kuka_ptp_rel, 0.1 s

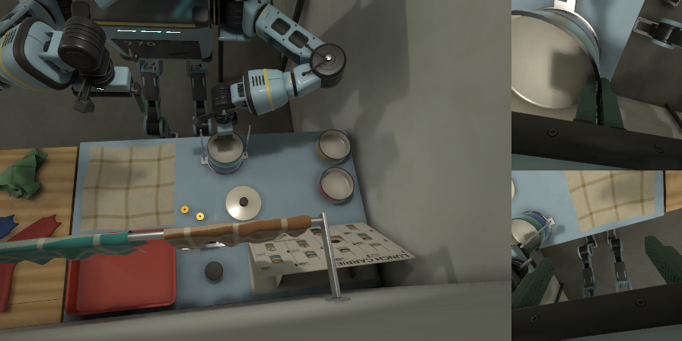R joints 131 17 -66 96 -72 115 -95, 429 -55 398, 0 0 -100, 0 -100 0, 110. L joints 125 51 -116 137 78 -73 4, 341 205 86, 0 0 -100, -99 -13 0, 4. Torso joints 402. Base. Camera 872 187 1106, -35 11 -93, 6 99 10

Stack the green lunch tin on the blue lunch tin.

L: GRIP(33.9)
